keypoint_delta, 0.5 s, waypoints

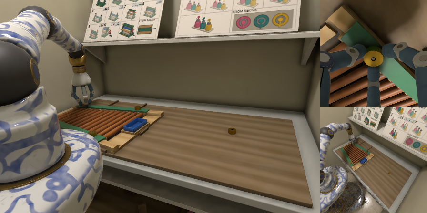R -382 291 966, 0 100 0, 100 0 -5, 26, tips 0 -20 147, 19 11 146, -18 11 147. Base. Camera 1147, -2 32 95, 100 5 0

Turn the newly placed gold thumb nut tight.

R500500500520501506479501494t500508497i491495496m510494496 B500500500
